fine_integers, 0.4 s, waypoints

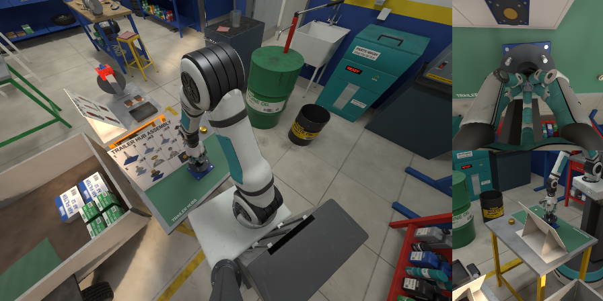R 466 60 131, 0 0 -100, -69 -73 0, 20, tips 0 -18 145, 17 -6 145, 11 15 145, -11 14 145, -17 -6 145. Base. Camera 2 151 894, 47 -29 -84, -52 -85 0
46585,6012,13147,-29186,11584,5,2045,0,-1812,14477,1709,-609,14491,1068,1506,14536,-1105,1431,14468,-1704,-592,14502,0,0,0

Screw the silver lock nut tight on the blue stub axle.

46635,6025,13299,-26148,17405,14,2293,0,-2014,14445,1911,-691,14469,1163,1609,14528,-1105,1531,14468,-1804,-592,14503,7,3,1
